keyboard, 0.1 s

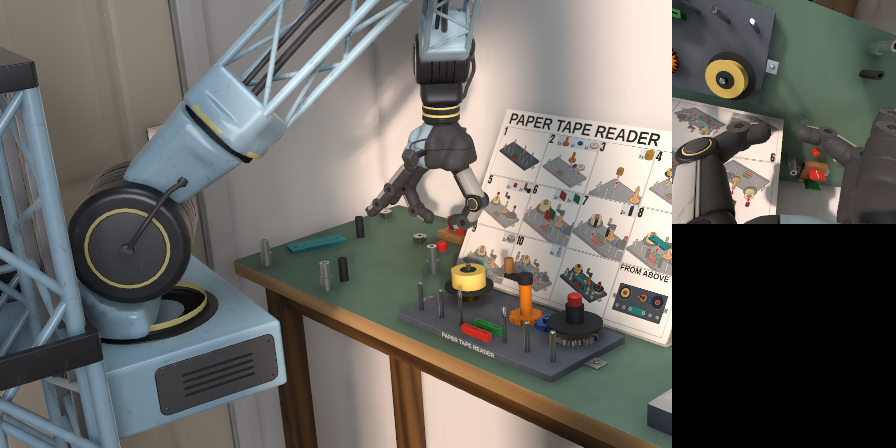R 128 511 1479, -5 100 3, -76 -6 65, 30, tips 0 -28 158, 30 122 160, 0 25 160, -30 124 157. Base. Camera 621, -3 32 95, 100 9 0

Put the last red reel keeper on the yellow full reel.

> a2 f6 w22 e4 x1
